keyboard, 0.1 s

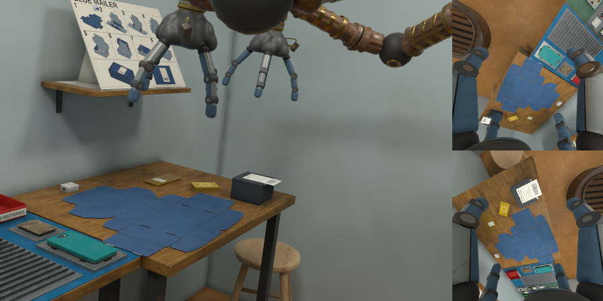R 121 121 1514, -10 99 4, -11 3 -99, 195, tips 0 -110 179, 109 0 179, 0 109 179, -109 0 179. L -97 120 1042, -10 99 5, -67 -3 -74, 195, tips 0 110 179, 110 0 179, 0 -110 179, -110 0 179. Base. Camera 1309, 2 21 98, 99 -11 0

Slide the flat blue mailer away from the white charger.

R> f3 L> f3
